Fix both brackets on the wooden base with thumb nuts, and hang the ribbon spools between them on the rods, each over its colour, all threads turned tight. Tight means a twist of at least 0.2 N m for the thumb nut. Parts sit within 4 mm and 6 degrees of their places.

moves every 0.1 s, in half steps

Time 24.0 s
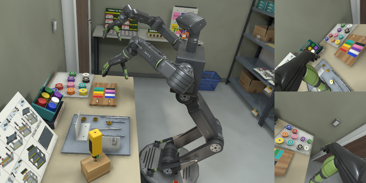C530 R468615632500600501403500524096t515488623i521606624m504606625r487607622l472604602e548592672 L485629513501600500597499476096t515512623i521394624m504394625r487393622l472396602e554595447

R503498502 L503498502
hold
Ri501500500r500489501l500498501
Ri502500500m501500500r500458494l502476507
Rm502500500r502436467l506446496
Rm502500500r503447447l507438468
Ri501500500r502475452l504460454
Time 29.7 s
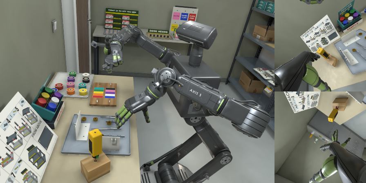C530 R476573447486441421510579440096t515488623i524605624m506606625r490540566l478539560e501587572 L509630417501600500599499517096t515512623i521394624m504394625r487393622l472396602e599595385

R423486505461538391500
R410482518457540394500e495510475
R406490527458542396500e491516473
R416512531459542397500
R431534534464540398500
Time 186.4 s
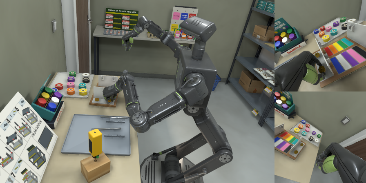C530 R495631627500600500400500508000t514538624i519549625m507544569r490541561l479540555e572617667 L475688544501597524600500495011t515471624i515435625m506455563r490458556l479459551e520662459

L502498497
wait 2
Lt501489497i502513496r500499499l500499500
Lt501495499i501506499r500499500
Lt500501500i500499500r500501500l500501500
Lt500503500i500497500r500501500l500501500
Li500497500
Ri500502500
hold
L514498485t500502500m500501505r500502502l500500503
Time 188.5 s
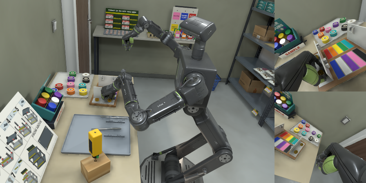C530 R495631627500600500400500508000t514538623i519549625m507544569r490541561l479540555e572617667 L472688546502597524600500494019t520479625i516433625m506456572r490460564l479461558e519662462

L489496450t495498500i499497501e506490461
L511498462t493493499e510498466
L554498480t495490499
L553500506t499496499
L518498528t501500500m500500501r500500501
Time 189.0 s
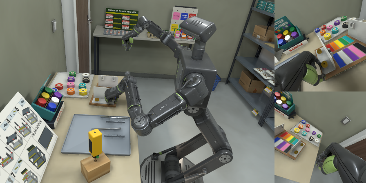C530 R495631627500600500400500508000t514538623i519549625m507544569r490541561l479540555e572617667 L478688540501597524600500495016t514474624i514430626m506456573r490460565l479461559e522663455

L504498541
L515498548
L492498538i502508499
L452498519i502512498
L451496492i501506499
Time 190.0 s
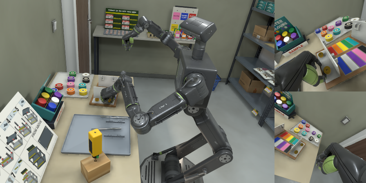C530 R495631626500600500400500508000t514538623i518549625m507544569r490541561l479540555e572617667 L474688540501597524600500495018t514477624i515431626m506456574r490460566l479461560e521662456

L555500507t499496500
Ri500502500 L519498529t501500500
Ri500502500 L504498541
Ri500502500 L515498548
Ri500502500 L493498536i502508499
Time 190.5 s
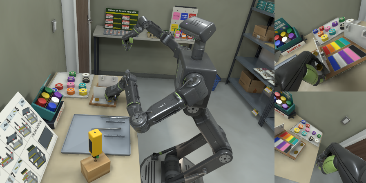C530 R495631627500600500400500508000t514538623i518549625m507544569r490541561l479540555e572617667 L479688547501597524600500495020t515476624i515424626m506456574r490460566l479461560e520664461

Ri500502500 L450498518i501512499e485484524
Ri500502500 L449496491i500506499e491482499
Ri500502500 L486498467i500501500
Ri500502500 L499498454i500498500
Ri500502500 L489498450
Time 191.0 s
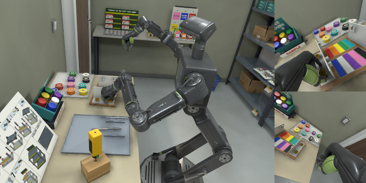C530 R495631627500600500400500508000t514538623i518549625m507544569r490541561l479540555e572617667 L472688543502597524600500494024t519483625i515432625m506456574r490460566l479461560e520662460

Ri500502500 L510498459t493493499
Rt500503499i500502500 L553500477t495490498
Ri500502500 L555500507t499495499
Ri500502500 L519498529t501500500
Ri500502500 L504498541
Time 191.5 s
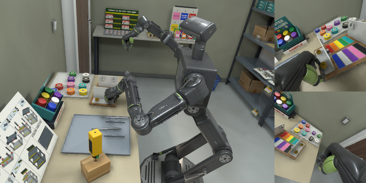C530 R495631626500600500400500508000t514538623i519549625m507544569r490541561l479540555e572617667 L478688542501597524600500496018t514475624i514426625m506456574r490460566l479461560e522664457

Ri500502500 L515498548i501503500
Ri500502500 L492500538i502508500e485494531
Ri500502500 L450498518i502512499e481482521
Ri500502500 L450496489
Ri500502500 L486496467i499501500
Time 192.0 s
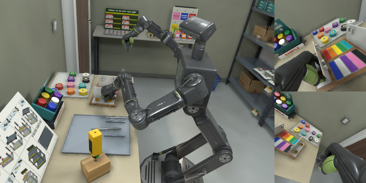C530 R495631627500600500400500508000t514538623i519549625m507544569r490541561l479540555e572617667 L472688548502597524600500494018t518478625i516433625m506456574r490460566l479461560e518662463

Ri500502500 L499498454i499498500
Ri500502500 L489498450
Ri500502500 L510498459t494493499
Ri500502500 L552500479t495490499
Ri500502500 L555500507t499496499
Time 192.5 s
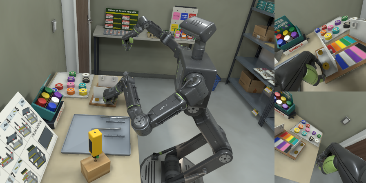C530 R495631626500600500400500508000t514538623i519549625m507544569r490541561l479540555e572617667 L478689539501597524600500495016t513475624i515431625m506456574r490460566l479461560e522663455

Ri500502500 L519498529t501500500
Ri500502500 L504498541
Ri500502500 L515498548i501503500
L493498536i502508499e487492532
L450498518i502512499e483482522
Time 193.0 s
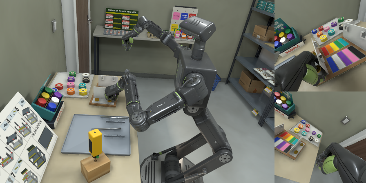C530 R495631627500600500400500508000t514538623i519549625m507544569r490541561l479540555e572617667 L476688549501597524600500495017t515475624i515429625m506456574r490460566l479461560e520664463

L449496491i501506499
L486498467i500501500
L499498454i499498500
L488498449
Rt501504499 L483498460t494494499
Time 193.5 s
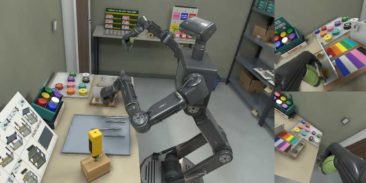C530 R495631627500600500400500508000t514538623i519549625m507544569r490541561l479540555e572617667 L471688541501597524600500495024t516482625i515431625m506456574r490460566l479461560e520662458

Lt495490498
Lt498492499
L502498501t500498500
Lt501501500
hold
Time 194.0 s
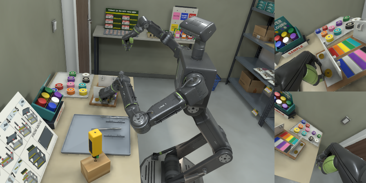C530 R495631627500600500400500508000t514538623i519549625m507544569r490541561l479540555e572617667 L470689540501597524600500495015t513474624i515431625m506456574r490460566l479461560e520662457

Lt502502500
L529498495t502502501
L568498494
L559498508
L518498528e490500522
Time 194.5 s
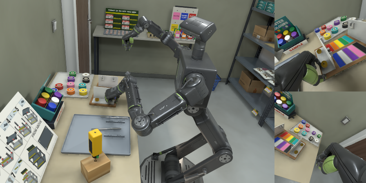C530 R495631627500600500400500508000t514538623i519549625m507544569r490541561l479540555e572617667 L479688540501597524600500495019t515476625i514428625m506456574r490460566l479461560e522664455

L502500542t500499500
L512498548i501504500
L492498538i502509500
Ri500502500 L452498519i503513500
L452496490i501506500
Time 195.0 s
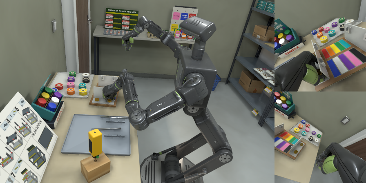C530 R495631627500600500400500508000t514538623i519549625m507544569r490541561l479540555e572617667 L472689549501597524600500495016t515475625i516432626m506456574r490460566l479461560e519663464

Rt501503499 L486498467502500501500i500501500
L498498456i499498500
L488498449t495498499
Rt500503499 L510498459t493494499
L552500479t495490498e514504471
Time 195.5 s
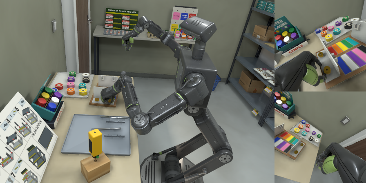C530 R495631627500600500400500508000t514538623i519549625m507544569r490541561l479540555e572617667 L474689539501597525600500495018t514477625i515431626m506456574r490460566l479461560e521663456

L555500507t499496499
L518498528t501500500
L504498541
L515498548i501503499
L492498538
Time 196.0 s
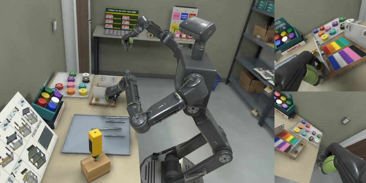C530 R495631627500600500400500508000t514538623i519549625m507544569r490541561l479540555e572617667 L479689547501597525600500495020t515475624i514423626m506456574r490460566l479461560e520664461

L451498521i502512498
L451496492
L486498467i500501500
L499498454
L488498449i500498501
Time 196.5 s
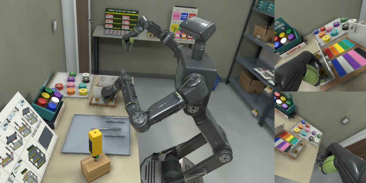C530 R495631627500600500400500508000t514538623i519549625m507544569r490541561l479540555e572617667 L472689543501597525600500494023t519482625i515432625m506456574r490460566l479461560e520663460

L510498459t494494499e510496466
L552500479t496490498e514504471
L555500507t499496499
L519498529t501500500
L504498541
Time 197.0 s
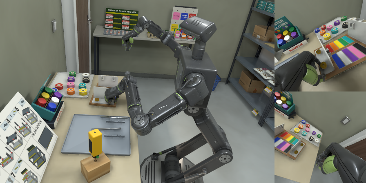C530 R495631626500600500400500508000t514538623i519549625m507544569r490541561l479540555e572617667 L478689542500597524600501496019t514475624i514425626m506456574r490460566l479461560e522663456

L515498548i501504499
L492500538i501509499
L450498518i501513498
L450496489i500506499
L486498467i500501500
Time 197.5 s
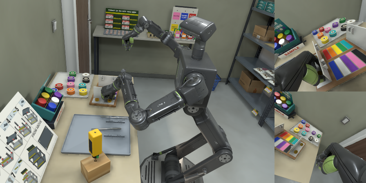C530 R495631627500600500400500508000t514538623i519549625m507544569r490541561l479540555e572617667 L472689548501597525600500495017t518477625i515433625m506456574r490460566l479461560e519663464

L499498454i500498501
L489498450t495498500
L499498473t493494499i500499500e503494481
L521500509t495490499e498500503
L529500521t498493499
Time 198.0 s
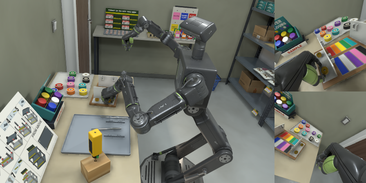C530 R495631626500600500400500508000t514538623i519549625m507544569r490541561l479540555e572617667 L474689543501597525600500495017t513475624i515431625m506456574r490460566l479461560e521662458

L518498512
Lt502500500
Lt502502500
Lt502503500
L501498498
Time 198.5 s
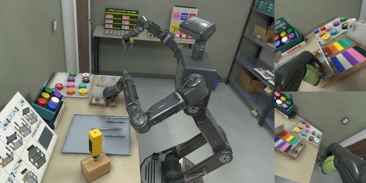C530 R495631627500600500400500508000t514538623i519549625m507544569r490541561l479540555e572617667 L475689544501597525600500495016t515475624i515431625m506456574r490460566l479461560e520663459

hold
hold
L519498481
Rt501504499 L533498471
L520498491
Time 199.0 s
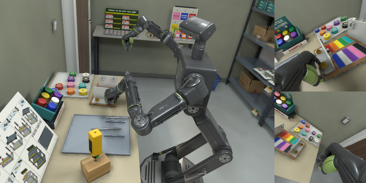C530 R495631627500600500400500508000t514538623i519549625m507544569r490541561l479540555e572617667 L478689540501597525600501495019t515476624i515427626m506456574r490460566l479461560e522664456

L501498524
L505498544i501506499
L512498548i501507499
L481498533i502511499
L444498509i501511499
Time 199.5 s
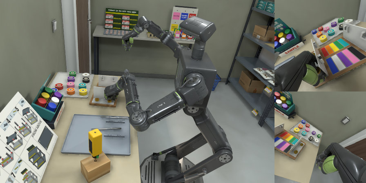C530 R495631627500600500400500508000t514538623i519549625m507544569r490541561l479540555e572617667 L475689549501597524600500495016t515476624i515432625m506456574r490460566l479461560e520664464

L457496482i500502500
L492498464i500498500e503492469
L497498453
L489498455t494496500
L505498482i499498500
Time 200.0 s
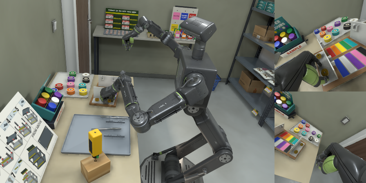C530 R496631627500600500400500508000t514538623i519549625m507544569r490541561l479540555e572617667 L471689542501597525600500495026t518485625i515432625m506456574r490460566l479461560e520662458

L525498509t491487498
Ri500502500 L526500519t496489498
Ri500502500 L513498509t498493498
Ri500502500 Lt500496499
Ri500502500 Lt502497500
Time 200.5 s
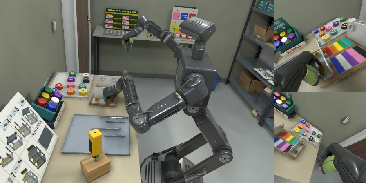C530 R495631627500600500400500508000t514538623i519549625m507544569r490541561l479540555e572618667 L475689544501597524600500495014t511473623i515431625m506456574r490460566l479461560e520663459

Ri500502500 Lt503499500
Ri500502500 Lt504499500
Ri500502500 Lt504500500
Ri500502500
Ri500502500 Lt503500500
Lt502501501
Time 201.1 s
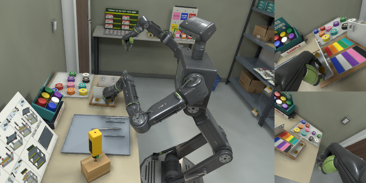C530 R495631627500600500400500508000t514538623i519549625m507544569r490541561l479540555e572617667 L475689544501597525600500495015t515474624i515431625m506456574r490460566l479461560e520663459

L503498499500492500500t502503501i500499501
L504500498500478500500
L504500498500468500500t499502500i500499500
L504498498500464500500
L504498498500462500500
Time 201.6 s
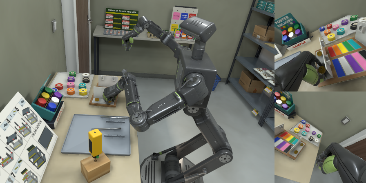C530 R495631627500600500400500508000t514538623i519549625m507544569r490541561l479540555e572617667 L475689544496597524599500516018t516476625i515430625m506456574r490460566l479461560e520665465

L504500498500464500500t499501500
L503498499500464500500
L503498499497464501500e494500539
L503498499497472501500
Rt501503499 L503498499500486500500
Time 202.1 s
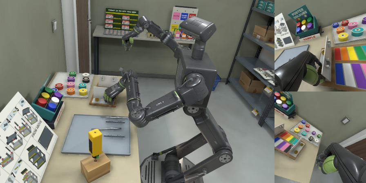C530 R495631627500600500400500508000t514538623i519549625m507544569r490541561l479540555e572617667 L475689544489597521589500546019t515477625i515429625m506456574r490460566l479461560e519666474

Ri500502500
L502498497
Rt500503499
Lt500494500i500504500
L502498497
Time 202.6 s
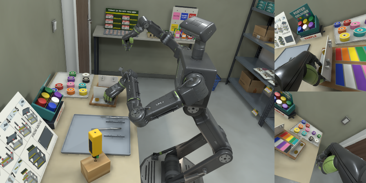C530 R495631627500600500400500508000t514538623i519549625m507544569r490541561l479540555e572617667 L475689544488597521588500548018t515477625i515430625m506456574r490460566l479461560e519666475

Lt500494500i500504500
Lt500495500i500505500
Lt500500499
Lt500498499i500501500
Lt501486496i502512497m500500499r500500499l500500499
Lt502474492i504522492m500500497r500500497l501500497
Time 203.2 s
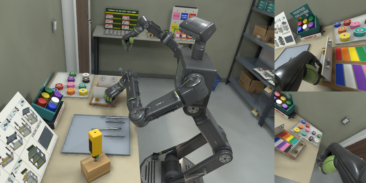C530 R495631627500600500400500508000t514538623i519549625m507544569r490541561l479540555e572617667 L475689544489597521588500548011t515471624i515435625m506456573r490460565l479461559e519666475

L501496498t503467487i505530487
Lm500500497r500500497
Lt503467486i504530486m500500497r500500497l501500497
L499496497502508501500m500500497
L499496497502522501500m500500497r500500497
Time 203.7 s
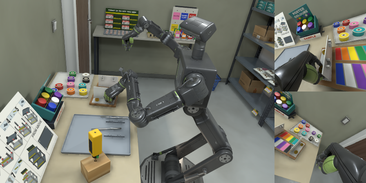C530 R495631627500600500400500508000t514538623i519549625m507544569r490541561l479540555e572617667 L475689544489597522590500544009t515470624i517436625m506456568r490460561l480461555e519666474

L499496497500530500500t504468486m500500497r500500497l500500498
Rt501503499 L498496496500534500500
L498496496502534501500m500500497r500499497l500499498
L498496499502534501500e501488465
L498496499502534501500
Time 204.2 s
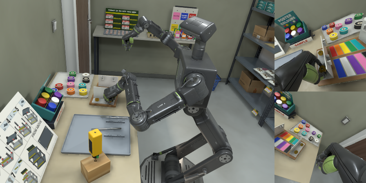C530 R495631627500600500400500508000t514538623i519549625m507544569r490541561l479540555e572617667 L475689544497597524599500515009t519471624i517436625m506456564r491460557l479460552e520665465

Ri499501500 L498494499502534501500t499467486i504529487m500499498r499499499l500499499
L498494499500534500500
L498494499500536500500
Ri500502500 L498496499502528501500t497467486r500498499l500499499
Ri500502500
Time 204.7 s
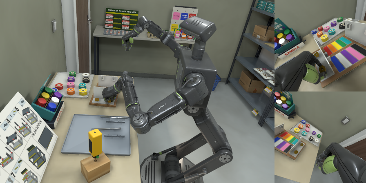C530 R495631627500600500400500508000t514538623i518549625m507544569r490541561l479540555e572617667 L475689544503597524599500488010t521471625i515436625m507455563r490458556l478459551e521663458

Ri500502500 L501494498
Ri500502500 Lt495467486
Ri500502500
Ri500502500 Lt497483495i503515495
Ri500502500 L501496498t501500500i500501500
Ri500502500 L500496496t500502500i500498500
Ri500502500 L502496497t500504500i500496500
